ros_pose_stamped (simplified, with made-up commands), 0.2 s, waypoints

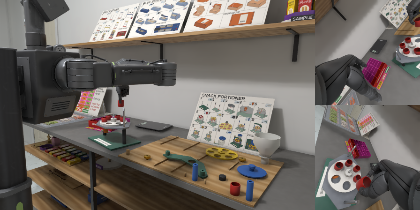R 494 -7 239, 0 -1 -100, 81 59 -1, 17, tips 13 18 104, 12 57 105, 6 38 53, -9 36 47, -18 35 43. L 503 323 331, 0 0 -100, -92 39 0, 54, tips 13 6 104, 12 -85 105, 5 -36 62, -8 -34 55, -18 -32 50. Base. Camera -448 -795 420, 85 50 -16, 51 -86 1
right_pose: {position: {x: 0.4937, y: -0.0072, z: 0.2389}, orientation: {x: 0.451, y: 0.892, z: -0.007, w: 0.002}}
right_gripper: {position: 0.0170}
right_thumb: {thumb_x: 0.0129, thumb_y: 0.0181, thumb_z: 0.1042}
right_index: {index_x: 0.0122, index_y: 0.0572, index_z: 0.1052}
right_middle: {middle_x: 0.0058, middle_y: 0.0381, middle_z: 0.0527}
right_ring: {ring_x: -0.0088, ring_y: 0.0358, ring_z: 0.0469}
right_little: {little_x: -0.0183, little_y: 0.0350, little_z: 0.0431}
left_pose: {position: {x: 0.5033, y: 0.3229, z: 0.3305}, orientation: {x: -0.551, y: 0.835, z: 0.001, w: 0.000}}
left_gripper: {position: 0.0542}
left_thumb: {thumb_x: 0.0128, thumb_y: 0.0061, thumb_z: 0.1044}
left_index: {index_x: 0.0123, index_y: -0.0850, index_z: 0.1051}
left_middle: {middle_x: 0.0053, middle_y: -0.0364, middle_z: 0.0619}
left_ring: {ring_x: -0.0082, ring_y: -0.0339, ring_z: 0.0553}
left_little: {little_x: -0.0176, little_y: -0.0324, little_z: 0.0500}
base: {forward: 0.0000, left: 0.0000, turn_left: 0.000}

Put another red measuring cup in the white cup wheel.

right_pose: {position: {x: 0.4938, y: 0.0098, z: 0.1847}, orientation: {x: 0.451, y: 0.893, z: -0.003, w: 0.002}}
right_gripper: {position: 0.0020}
right_thumb: {thumb_x: 0.0131, thumb_y: 0.0298, thumb_z: 0.1025}
right_index: {index_x: 0.0138, index_y: 0.0458, index_z: 0.1025}
right_middle: {middle_x: 0.0058, middle_y: 0.0377, middle_z: 0.0527}
right_ring: {ring_x: -0.0090, ring_y: 0.0360, ring_z: 0.0465}
right_little: {little_x: -0.0178, little_y: 0.0342, little_z: 0.0438}
left_pose: {position: {x: 0.5030, y: 0.3226, z: 0.3306}, orientation: {x: -0.551, y: 0.835, z: 0.001, w: 0.001}}
left_gripper: {position: 0.0545}
left_thumb: {thumb_x: 0.0128, thumb_y: 0.0062, thumb_z: 0.1044}
left_index: {index_x: 0.0124, index_y: -0.0850, index_z: 0.1052}
left_middle: {middle_x: 0.0053, middle_y: -0.0364, middle_z: 0.0613}
left_ring: {ring_x: -0.0082, ring_y: -0.0340, ring_z: 0.0554}
left_little: {little_x: -0.0179, little_y: -0.0329, little_z: 0.0496}
base: {forward: 0.0000, left: 0.0001, turn_left: 0.000}
